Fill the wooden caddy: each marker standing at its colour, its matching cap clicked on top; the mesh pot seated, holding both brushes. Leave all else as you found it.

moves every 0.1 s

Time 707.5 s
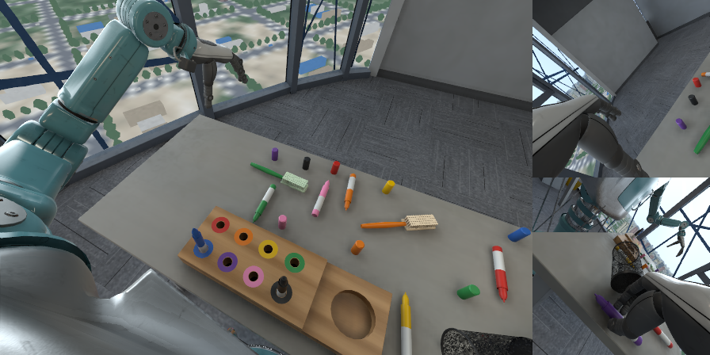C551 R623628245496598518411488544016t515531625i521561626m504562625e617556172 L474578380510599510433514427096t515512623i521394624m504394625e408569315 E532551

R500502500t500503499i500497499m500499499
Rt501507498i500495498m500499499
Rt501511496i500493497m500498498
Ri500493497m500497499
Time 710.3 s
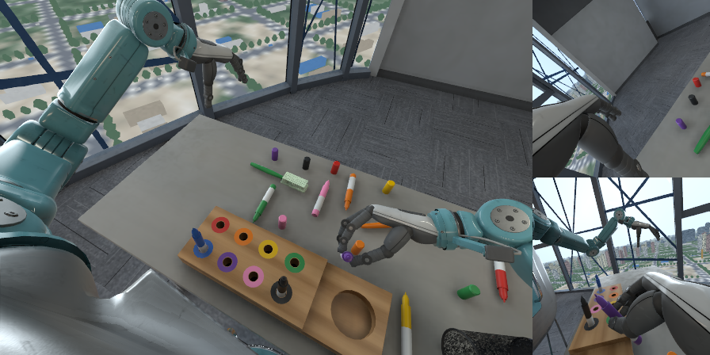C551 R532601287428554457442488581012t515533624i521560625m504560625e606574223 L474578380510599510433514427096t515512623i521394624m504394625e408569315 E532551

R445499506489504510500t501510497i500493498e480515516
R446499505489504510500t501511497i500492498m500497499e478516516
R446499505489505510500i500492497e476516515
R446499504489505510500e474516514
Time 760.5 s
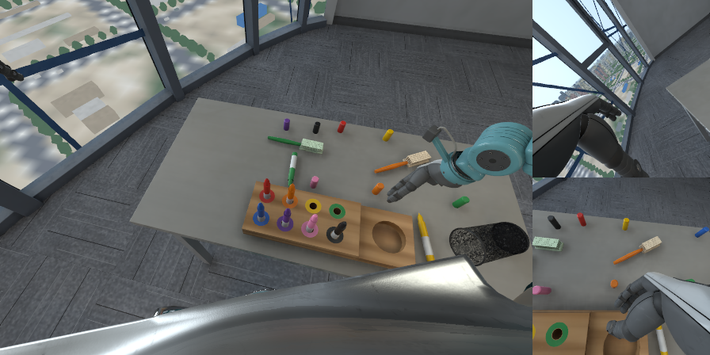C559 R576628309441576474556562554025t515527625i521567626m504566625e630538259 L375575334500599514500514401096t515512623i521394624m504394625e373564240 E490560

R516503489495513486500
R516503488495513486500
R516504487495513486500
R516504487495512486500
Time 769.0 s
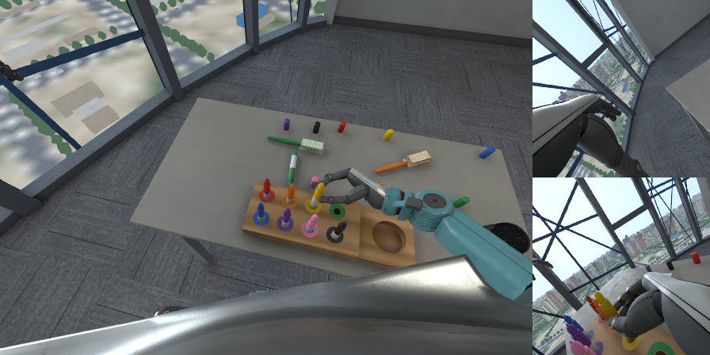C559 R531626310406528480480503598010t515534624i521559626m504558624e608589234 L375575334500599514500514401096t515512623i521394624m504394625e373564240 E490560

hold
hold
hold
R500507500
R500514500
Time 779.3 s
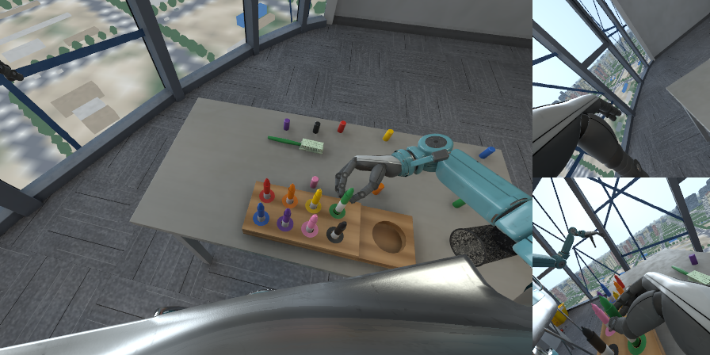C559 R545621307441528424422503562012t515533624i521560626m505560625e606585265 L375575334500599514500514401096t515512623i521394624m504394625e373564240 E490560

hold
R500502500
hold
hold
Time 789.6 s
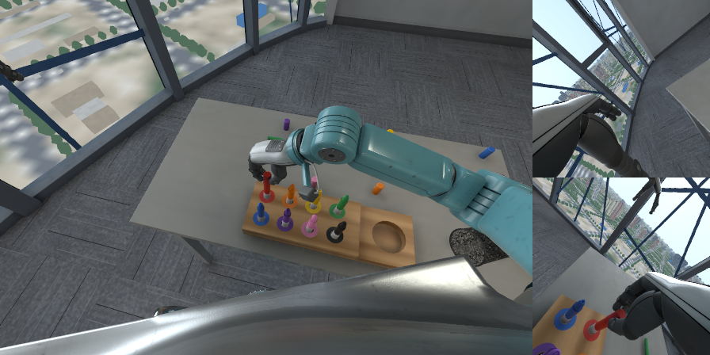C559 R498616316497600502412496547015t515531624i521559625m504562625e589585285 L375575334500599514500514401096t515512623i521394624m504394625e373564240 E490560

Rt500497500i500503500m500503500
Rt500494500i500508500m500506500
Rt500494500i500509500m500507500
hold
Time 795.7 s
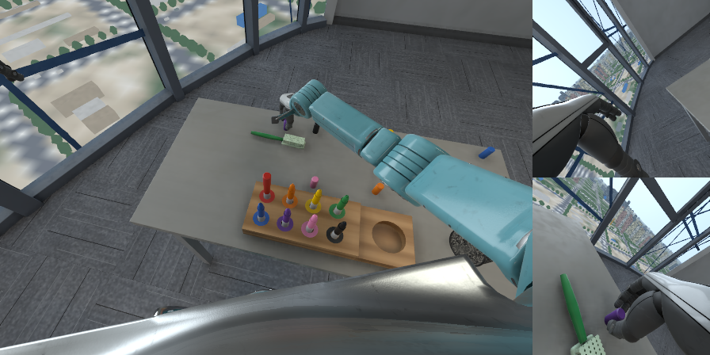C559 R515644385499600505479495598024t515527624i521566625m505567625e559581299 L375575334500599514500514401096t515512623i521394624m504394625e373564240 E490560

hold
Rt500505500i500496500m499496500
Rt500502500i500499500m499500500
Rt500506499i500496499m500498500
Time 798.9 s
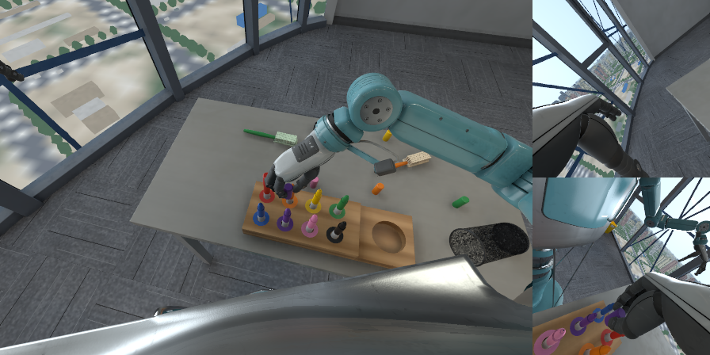C559 R510606301495600499405495470013t515532624i521560626m504561626e600574288 L375575334500599514500514401096t515512623i521394624m504394625e373564240 E490560

R501507485500492500500
R500506493
R500502498499499500500
Rt500502500i500499500
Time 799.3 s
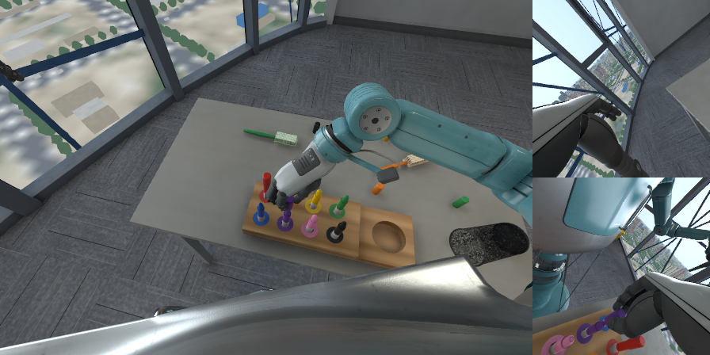C559 R510608297495600498407494463014t515532625i521560626m504561626e600574287 L375575334500599514500514401096t515512623i521394624m504394625e373564240 E490560

hold
R500501500
R500503500t500501499
R501506500501500500500
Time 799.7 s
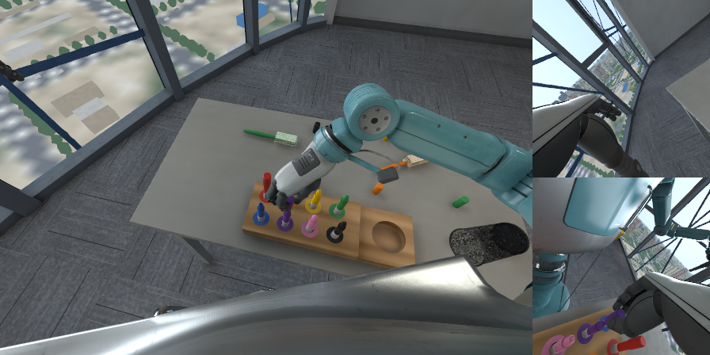C559 R510608297495600498407494463014t515532625i521560626m504561626e600575287 L375575334500599514500514401096t515512623i521394624m504394625e373564240 E490560

R501509500
R500510500
R500511500
R500511500t500502500
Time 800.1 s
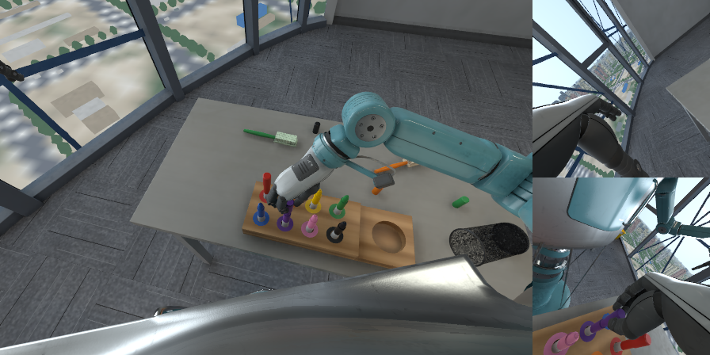C559 R510612297495600499407495463014t515531624i521560626m504561626e600576286 L375575334500599514500514401096t515512623i521394624m504394625e373564240 E490560

R500510500
R500509500m500499500
R500506500t500501500m500499500
R500503500t500499500i500501500m500501500
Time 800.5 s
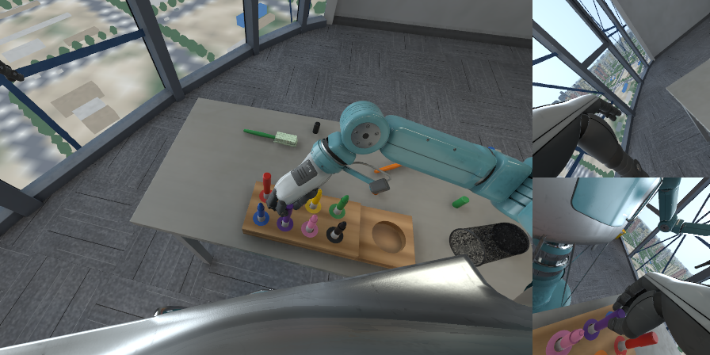C559 R511616297495600499407495463014t515531625i521560626m504561626e600577285 L375575334500599514500514401096t515512623i521394624m504394625e373564240 E490560

Rt500498500i500502500m500502500
Rt500498500i500503500m500503500
Rt500497500i500503500m500503500
Rt500493500i500509500m500507500
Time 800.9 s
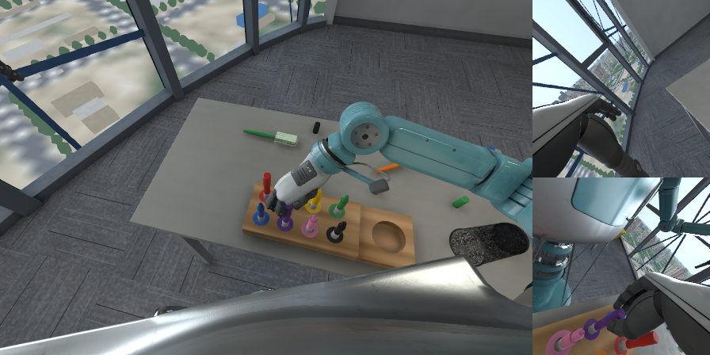C559 R510616297495600499407495463021t515528625i521563626m504564626e600577285 L375575334500599514500514401096t515512623i521394624m504394625e373564240 E490560

Rt500494500m500507500
hold
hold
R500488500
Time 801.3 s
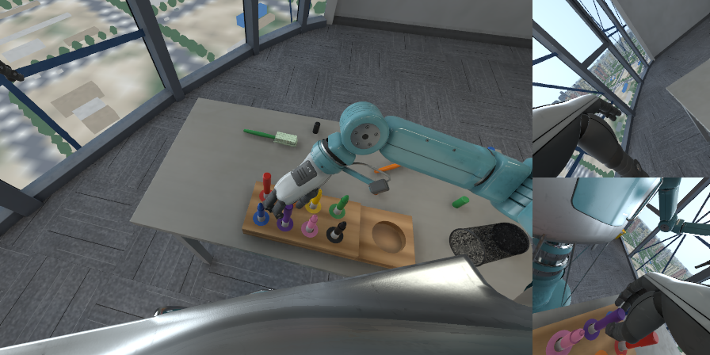C559 R510616297495600499407495463033t515523625i521570626m504571626e600577285 L375575334500599514500514401096t515512623i521394624m504394625e373564240 E490560

R501477500500500499500e501489509
R504479503502500496500
R508487504503500493500
R510496504502500491500
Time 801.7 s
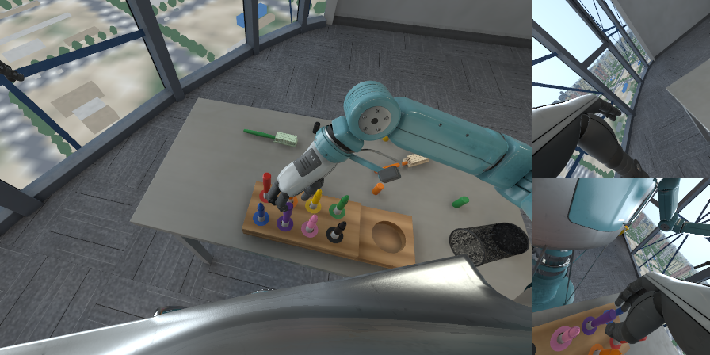C559 R513608298502600502407502463033t515523625i521570626m504571626e600573288 L375575334500599514500514401096t515512623i521394624m504394625e373564240 E490560

R510502504502500492500
R506506503502500495500
R503508501
R501510500
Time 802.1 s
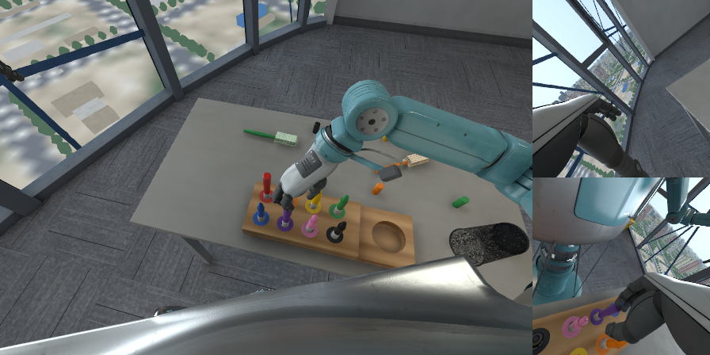C559 R516611299508600503407508463032t515523625i521570626m504570626e600572289 L375575334500599514500514401096t515512623i521394624m504394625e373564240 E490560

R501511501
R502515501i500501500
R503518501m501502501
R504517502i500505501m501504501
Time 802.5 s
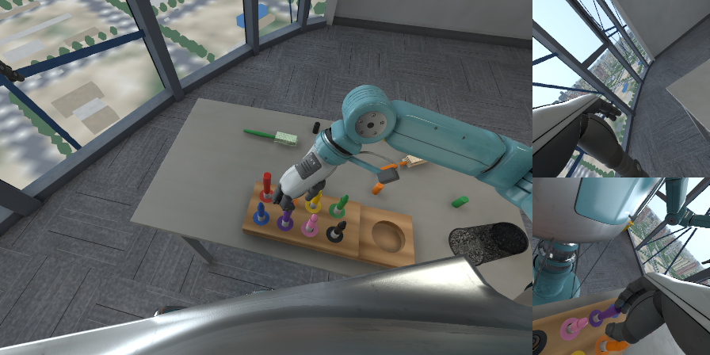C559 R515612300505600503407506463027t515523625i521565623m504566623e600573289 L375575335500599514500514401096t515512623i521394624m504394625e373564241 E490560

R504514502i500507502m501506502
R503503502i500509503m500508503
R502491501i499510504
R500491501i499509503m500507503
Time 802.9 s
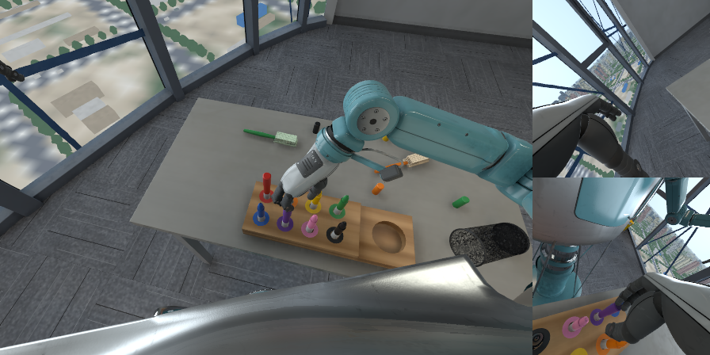C559 R516610299507600503407508463035t515523625i521573626m505573626e600572289 L375575334500599514500514401096t515512623i521394624m504394625e373564240 E490560

R499494500i500502500m500501500
Ri500497499m500498499
Ri500496499m500497499
Ri500497499
Rt500501500m500498500
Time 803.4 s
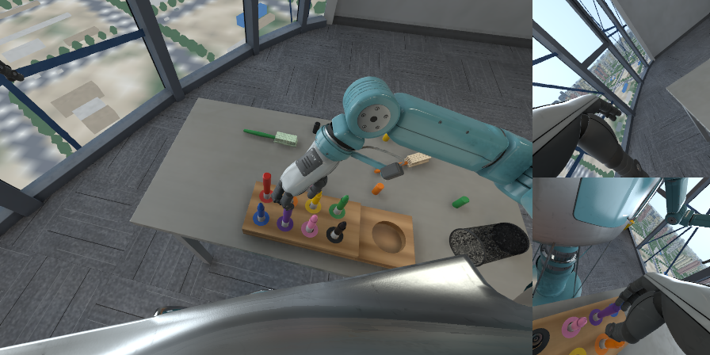C559 R516609299508600503407509463033t515523625i521571625m505571625e600572290 L375575334500599514500514401096t515512623i521394624m504394625e373564240 E490560

R500498501t500498500i500502500m500501500
R501490504500503500500
R502484509500506500500
R506491520500511501500
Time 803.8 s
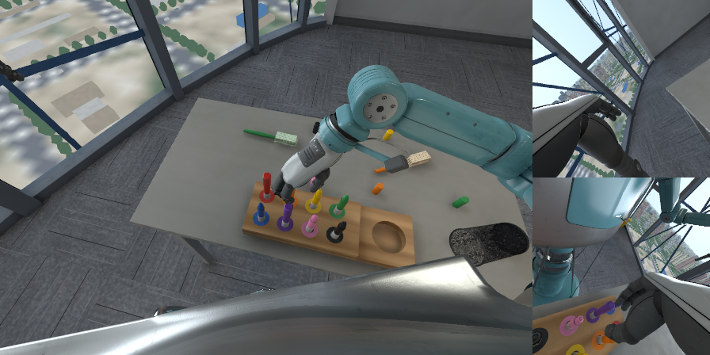C559 R516605302508600503405508469037t515521625i521573626m505572626e600570291 L375575334500599514500514401096t515512623i521394624m504394625e373564240 E490560

R509503530500516502500
R511511536501518502500
R511513537501519502500
R511513537501519502500
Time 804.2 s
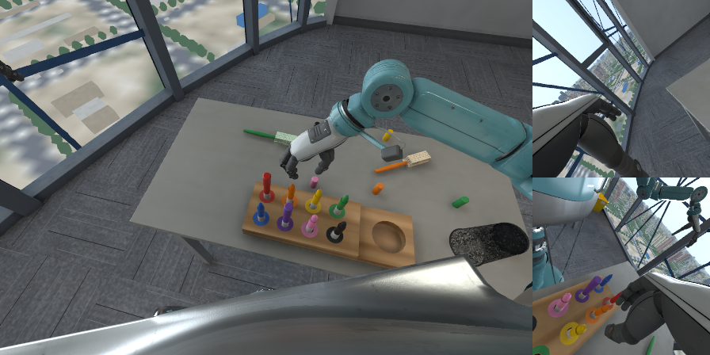C559 R521609317506600501400506495037t515521625i521573626m505572626e604569288 L375575334500599514500514401096t515512623i521394624m504394625e373564240 E490560

R511513537501519502500
R511513538502519502500
R511513537501519501500
R511513537501519501500
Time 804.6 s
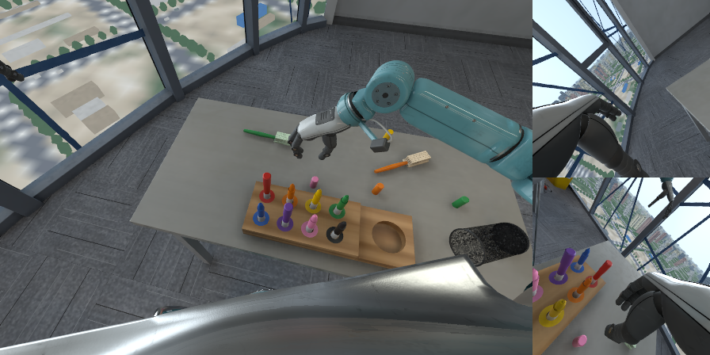C559 R525615333504600501403504523037t515521625i521573626m505572626e604570286 L375575334500599514500514401096t515512623i521394624m504394625e373564240 E490560

R510512537501519502500
R511513537502519502500
R511513537502519502500
R511513537501519502500
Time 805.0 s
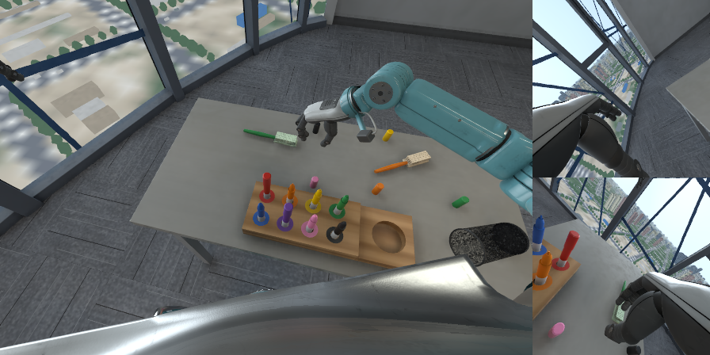C559 R530620349501600502413500549037t515521625i521573626m505572626e602573287 L375575334500599514500514401096t515512623i521394624m504394625e373564240 E490560

R511513537501520502500
R510512537501520501500
R510512536501519501500
R510512537502519502500
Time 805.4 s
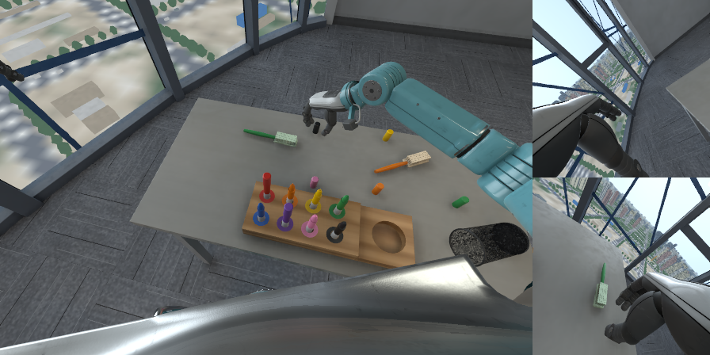C559 R534626365499600502430498572037t515521625i521573626m505572626e596576290 L375575334500599514500514401096t515512623i521394624m504394625e373564240 E490560

R511513537502519502500
R510512536502518501500
R509512532501517501500
R506513524501512501500
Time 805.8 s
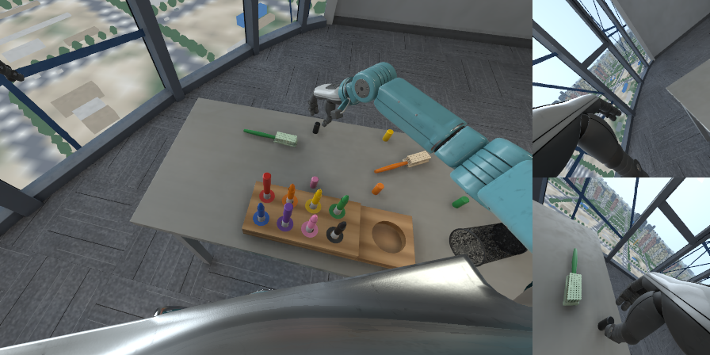C559 R539631379497600504451496587037t515521625i521573626m505572626e588577293 L375575334500599514500514401096t515512623i521394624m504394625e373564240 E490560

R504514515501507500500
R502510507501504500500
hold
hold
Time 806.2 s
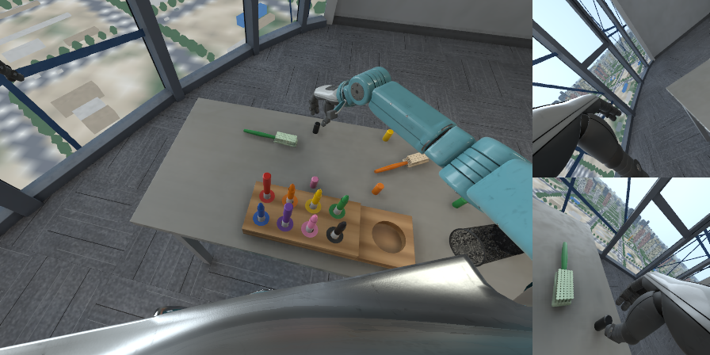C559 R539634382497600505456495589037t515521625i521573626m505572626e584578295 L375575334500599514500514401096t515512623i521394624m504394625e373564240 E490560

hold
R500508499
R500515499
R500519499
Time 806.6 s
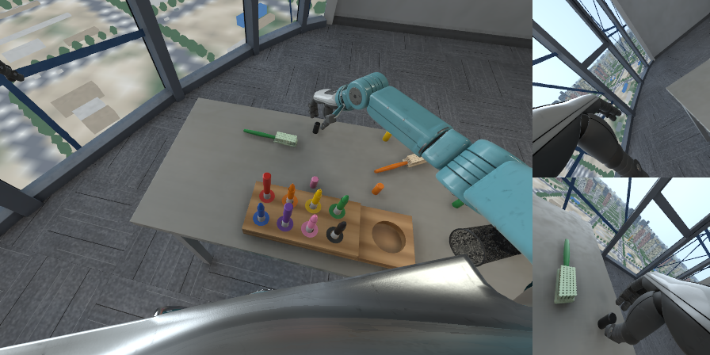C559 R539638382497600505455495589037t515521625i521573626m505572626e583579294 L375575334500599514500514401096t515512623i521394624m504394625e373564240 E490560

R500518500t500504500i500497500m500497500
R500514500t500510500i500491500m500491500
R499508500t500504500i500495500m500497500
R500504500t501507498i500496499m500498499
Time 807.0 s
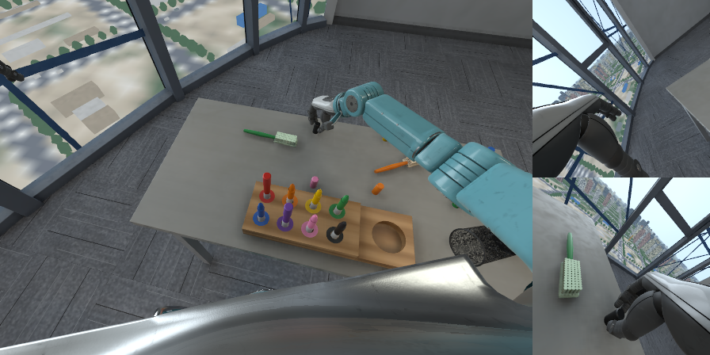C559 R539644382498600505455495589025t515527625i521566626m505567626e581581294 L375575334500599514500514401096t515512623i521394624m504394625e373564240 E490560

Rt500502500i500497500m500497500
R500501500t500504500i500495500m500495500
Rm500495500
Rt500501500i500499500m500499500
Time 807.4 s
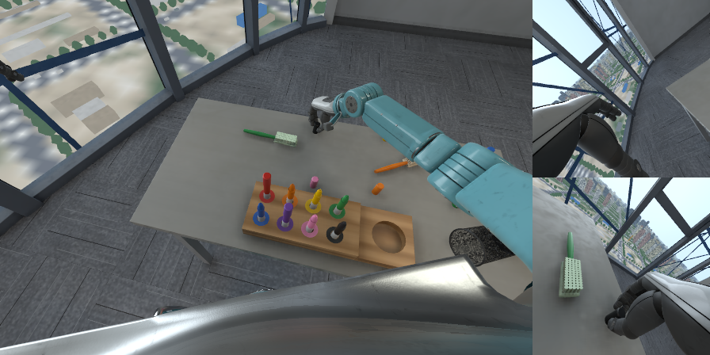C559 R539644381498600505455495589016t515531624i521562625m505562625e581581294 L375575334500599514500514401096t515512623i521394624m504394625e373564240 E490560

Rt501506498i500496499m500498499
R500498500t501509497i500494498m500497499
R498489499500499500500t501510497i500493498m500496499
R493478496500497500500t500508498
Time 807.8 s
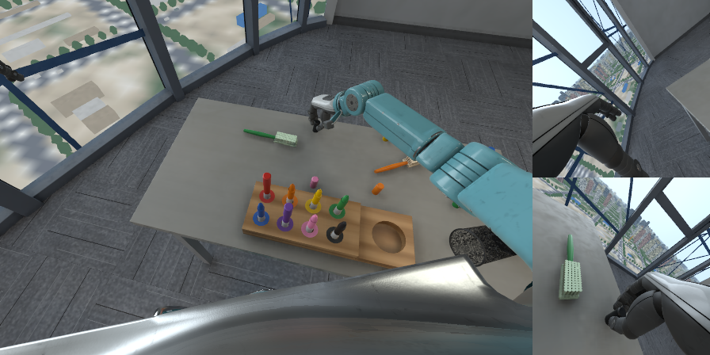C559 R539641381498600505455495589013t516534624i521560625m505562625e581581294 L375575334500599514500514401096t515512623i521394624m504394625e373564240 E490560

R481474489500494500500e511495500
R469475481500492500500e508497500
R462477476500490500500t501509498
R459478474500489500500
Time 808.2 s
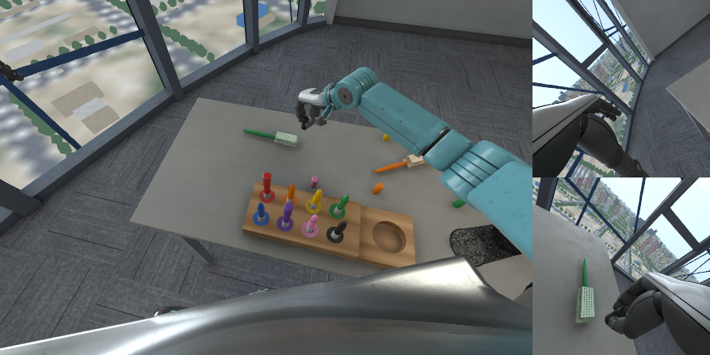C559 R525630373497600505444494582012t515533624i521560625m505562625e585579294 L375575334500599514500514401096t515512623i521394624m504394625e373564240 E490560

R459479472499488500500
R460478471499488500500t501507498i500496499
R463479468500488500500t500506498
R466480464500489501500t500505499i500497499
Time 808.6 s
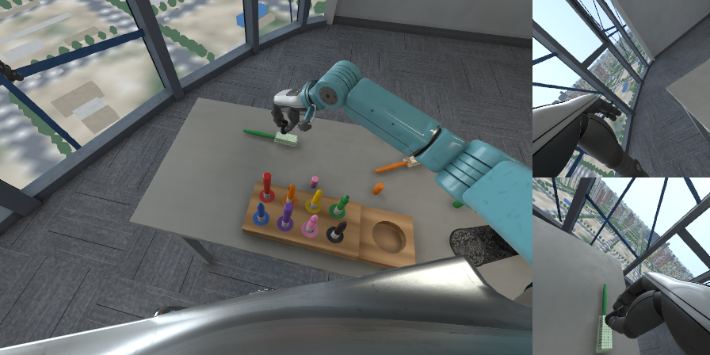C559 R509621360497600505430495571013t515533624i521560625m505561625e583580294 L375575334500599514500514401096t515512623i521394624m504394625e373564240 E490560

R469481461499489501500
R472481459499488500500t500505499m500498499
R476482457500488500500i499498499
R479483455500489500500t500504498
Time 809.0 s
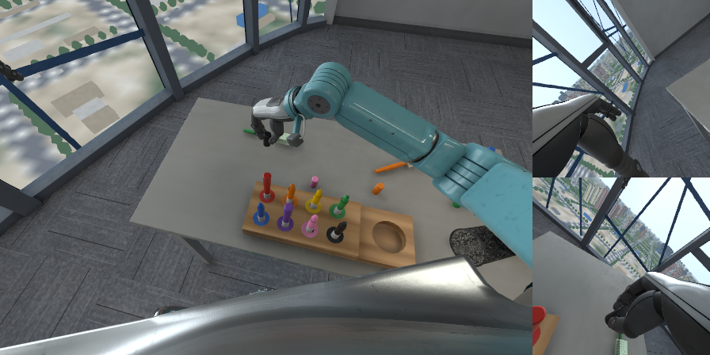C559 R498613342496600504419494559013t515533624i521560625m504561625e582580294 L375575334500599514500514401096t515512623i521394624m504394625e373564240 E490560

R481484453499489500500t500504499i500498500
R481484452499489500500
R481484452499488500500t501508498i500495499m500497499
R481484453499489500500e492500503
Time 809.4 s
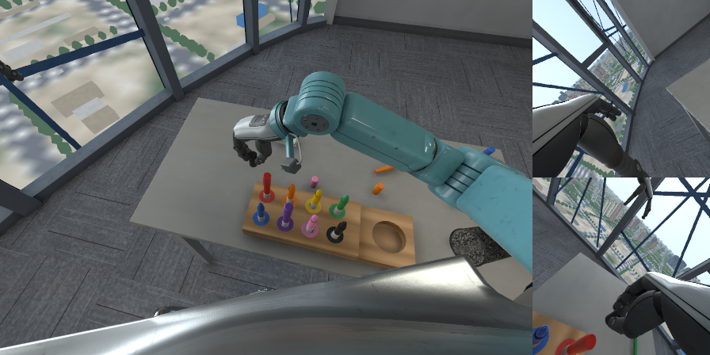C559 R489606321495600503411495545013t515533624i521560625m504561625e581582294 L375575334500599514500514401096t515512623i521394624m504394625e373564240 E490560

R482485456500489500500t500507498
R484486459500490500500t500506499i500497499
R486489467499492500500t500505499
R488492478499495500500
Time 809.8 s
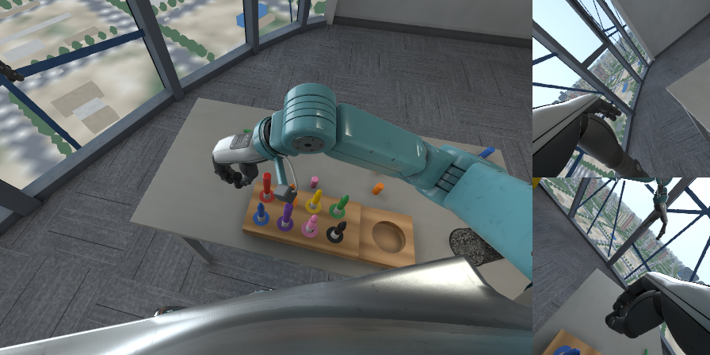C559 R483601306495600502406495533013t515533624i521560625m504561625e575582295 L375575334500599514500514401096t515512623i521394624m504394625e373564240 E490560

R493496489500497500500t500504499i499498500m500498500
Rt500503499i499499500
hold
R500500500499500500500t500502499i500499499m500499499
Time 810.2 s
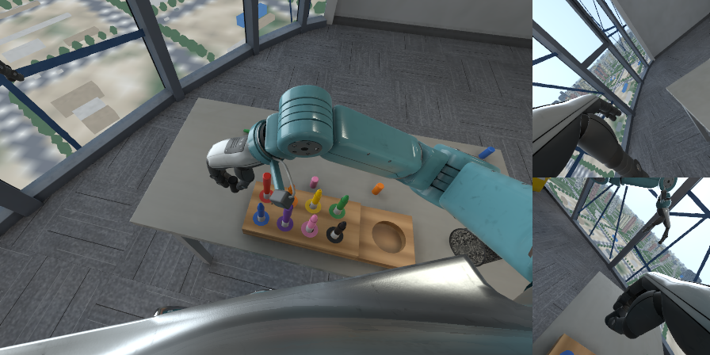C559 R482600304495600502405495531014t515532624i521560626m504561626e573582296 L375575334500599514500514401096t515512623i521394624m504394625e373564240 E490560

hold
Rt500501500
Rt500505499i500497499m500498499 B500499500
Rt501509498i500495499m500497499 B497493500
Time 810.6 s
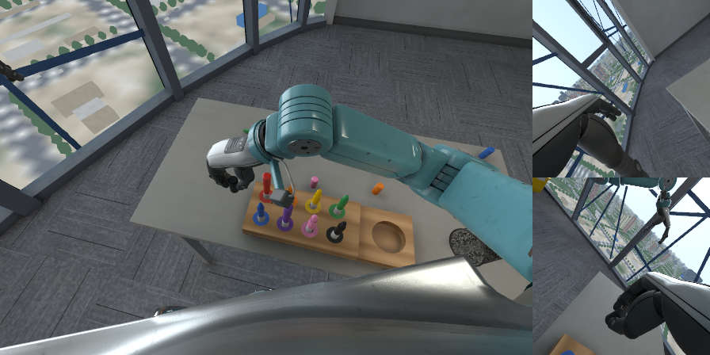C559 R482600304495600501405495531013t515532624i521560625m504561625e573582296 L375575334500599514500514401096t515512623i521394624m504394625e373564240 E490560

B492483500
B487471500
Rt500506498i500497499 B482460500
Rt500504499 B478451500
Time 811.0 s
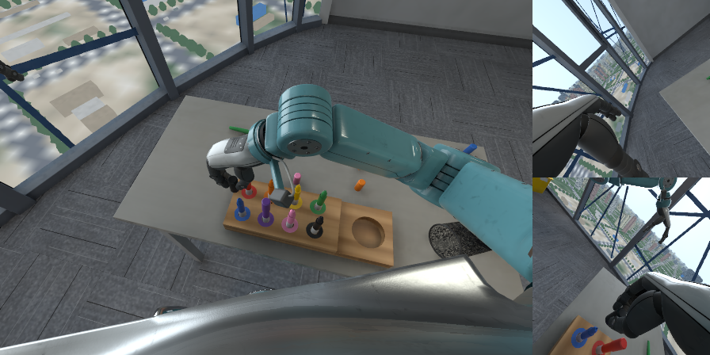C559 R482600304496600501405495531012t515533624i521560625m504561625e571582296 L375575334500599514500514401096t515512623i521394624m504394625e370564241 E490560

Rt500503499i500498499m500498499 B476446500
R501500500 B475444500
B475444500
Ri500499500 B476447500
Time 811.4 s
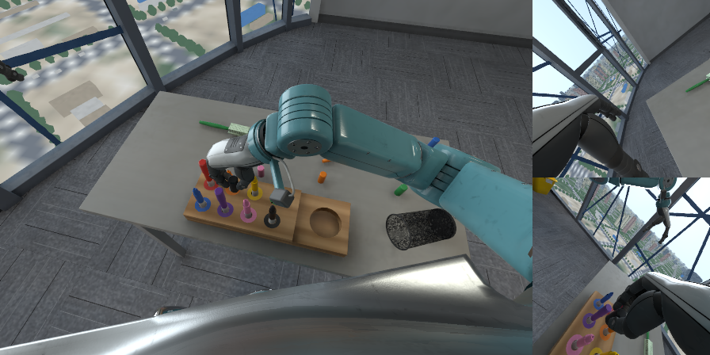C559 R482600304495600501405495531013t515532624i521560625m504561625e570582296 L375575334500599514500514401096t515512623i521394624m504394625e369564241 E490560

B479453500
Rt500505499i499498500 B483461500
Ri499497499 B487471500
B492483500
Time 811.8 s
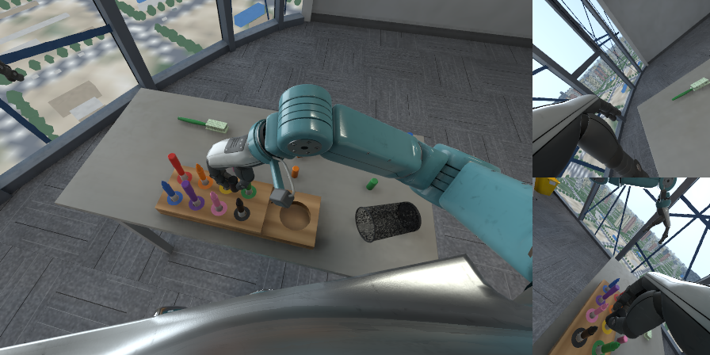C559 R481600304495600501405495531013t515533624i521560625m504561625e572582296 L375575334500599514500514401096t515512623i521394624m504394625e371564240 E490560

Rt500504499i500498499
hold
hold
hold
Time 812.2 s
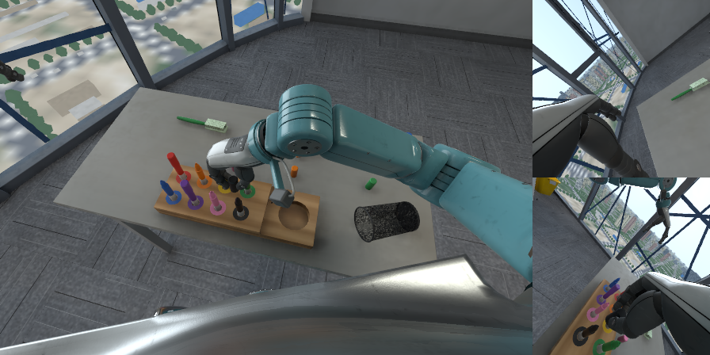C559 R482600304495600501405495531013t515533624i521560625m504561625e574582295 L375575334500599514500514401096t515512623i521394624m504394625e373564240 E490560

hold
hold
hold
R500506500
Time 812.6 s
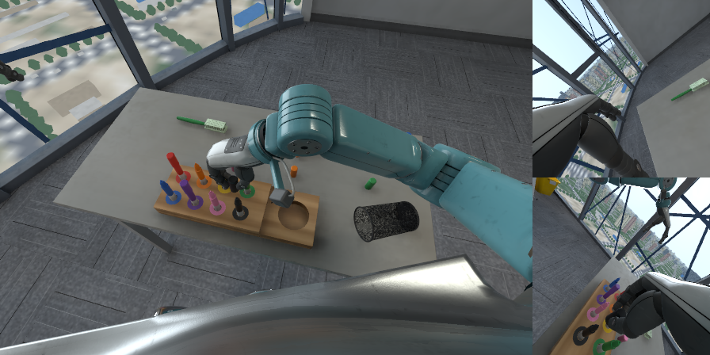C559 R482600304495600501405495531013t515533624i521560625m504561625e573582296 L375575334500599514500514401096t515512623i521394624m504394625e373564240 E490560

R500512500500500499500t500505499
R500515500
R499514499499500499500
R499515499
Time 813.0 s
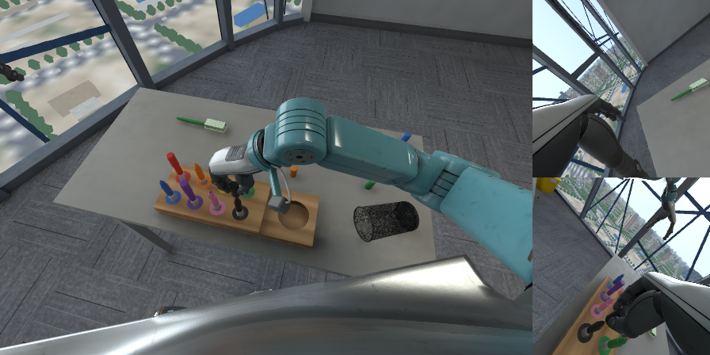C559 R482607304497600501405497531013t515533624i521560625m504561625e574584294 L375575334500599514500514401096t515512623i521394624m504394625e373564240 E490560

R499514500
R500513500t500504499
R500511500
R500511500
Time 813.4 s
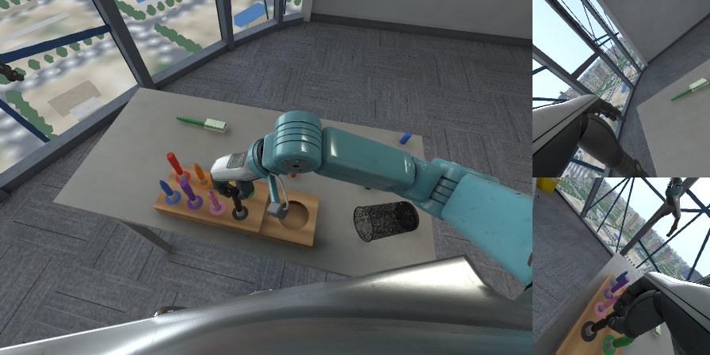C559 R481612304497600501405497531013t515533624i521560625m504561625e575586292 L375575334500599514500514401096t515512623i521394624m504394625e373564240 E490560

R500511500t499503499
R500510500
R500509500t500503499i500499500m500499500
R500506500t500501500
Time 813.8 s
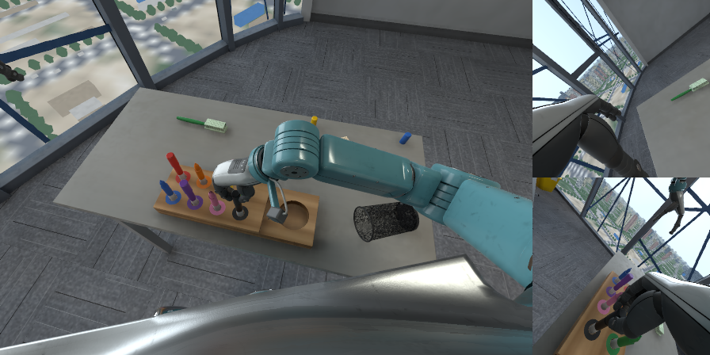C559 R481616304497600501405497532014t515532624i521560625m504562625e575587290 L375575334500599514500514401096t515512623i521394624m504394625e373564240 E490560

R500503500t501500500i500501500m500501500
R500501500t501499500i500501500m500501500
Rt500498500i500502500m500502500
Rt500497500i500503500m500503500
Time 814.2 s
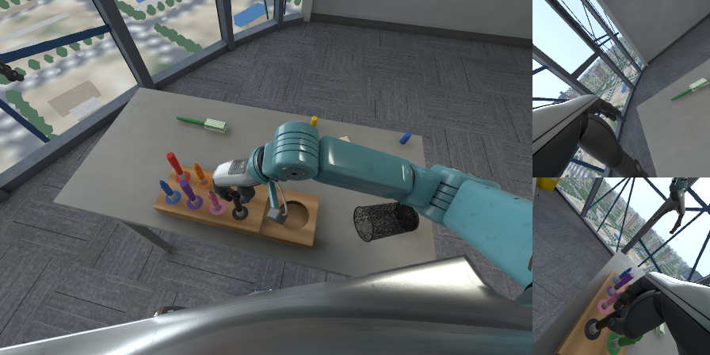C559 R481617304497600501405497532017t515531625i521562625m504563625e576588290 L375575334500599514500514401096t515512623i521394624m504394625e373564240 E490560

Rt500494500i500506500m500506500
Rt500493500i500507500m500506500
Ri500506500
hold
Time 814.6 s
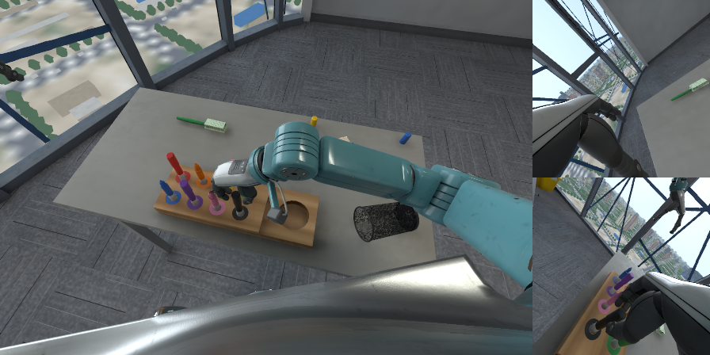C559 R481617304497600501405497532031t515524625i521569625m504570625e576588290 L375575334500599514500514401096t515512623i521394624m504394625e373564240 E490560

R500498500
R500487500
R501477500500500499500
R504479499499500497500
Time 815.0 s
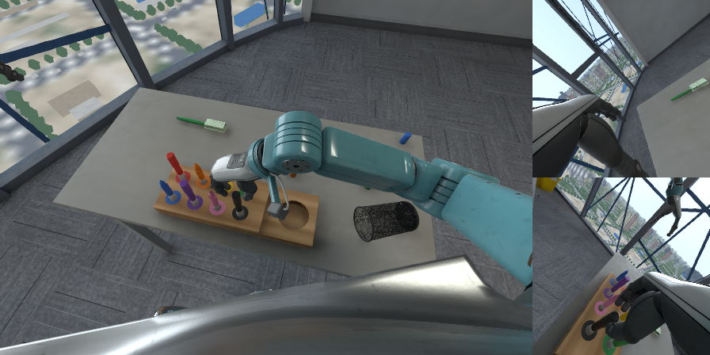C559 R482610304498600500405498532032t515523624i521570625m504570625e575586292 L375575334500599514500514401096t515512623i521394624m504394625e373564240 E490560

R508487497498500494500
R511496497498500492500
R511502497498500493500
R507506498498500496500
